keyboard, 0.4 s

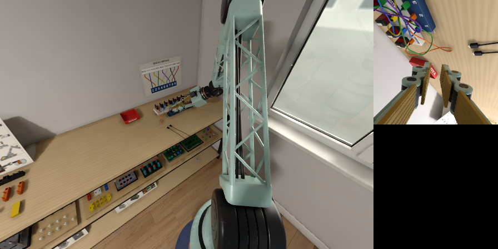R -84 607 848, -82 56 12, 13 38 -92, 20. Base. Camera 752, 0 68 73, 100 0 0

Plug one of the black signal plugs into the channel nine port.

> a8 f28 s51 k12 e25 j14
